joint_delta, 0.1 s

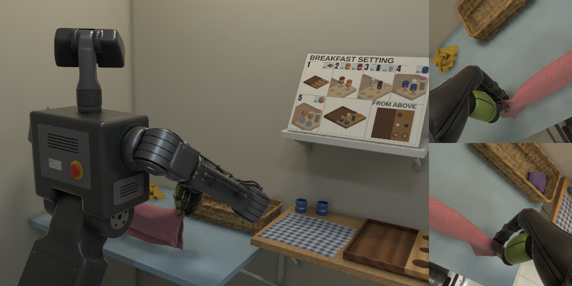R joints 52 29 -67 128 44 -108 80, 339 -61 158, -31 0 -95, 95 2 -31, 2, tips 15 34 125, 22 50 126, 7 51 126, -12 47 121, -27 49 109. L joints 77 56 -95 135 56 -81 83, 334 171 155, -32 -1 -95, -95 0 32, 2, tips 15 -33 125, 21 -49 125, 3 -49 127, -12 -47 122, -28 -49 109. Torso joints 474. Base. Camera -708 -872 707, 81 53 -23, 55 -83 2

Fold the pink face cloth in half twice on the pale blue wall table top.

R500500500500501500500498t504538482i497478489m498489494r500501500 L500500500500501500500498t505462482i497520490m502513493l500500500 B500500500
